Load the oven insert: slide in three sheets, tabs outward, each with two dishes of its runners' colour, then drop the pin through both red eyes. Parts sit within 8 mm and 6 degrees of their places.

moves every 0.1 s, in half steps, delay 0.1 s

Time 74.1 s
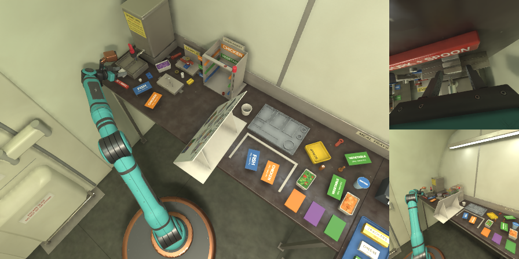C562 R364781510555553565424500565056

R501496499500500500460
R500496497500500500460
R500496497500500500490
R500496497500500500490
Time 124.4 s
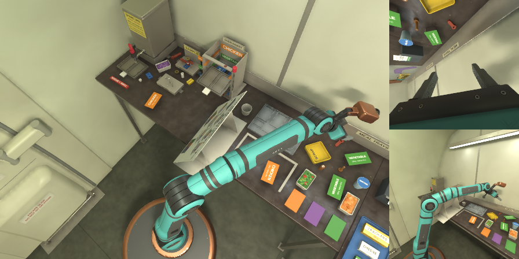C562 R643731366578561515482499598083

R589628448500514500500
R587624446500514500500
R582618450499512501500
R575606454497510500500
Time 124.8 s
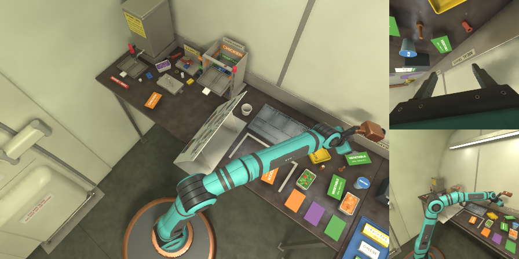C562 R659752358578562509489499599083

R556580464499508501500
R540556476500506500500
R519526485500504500500
R507510493
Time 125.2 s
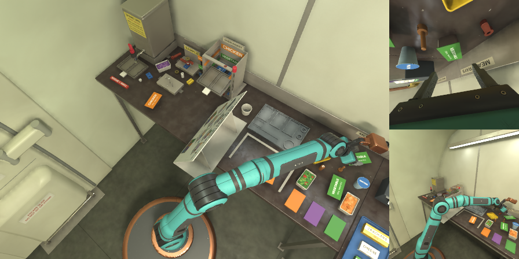C562 R668766352578562505494499600083

hold
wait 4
R496494502
hold
hold
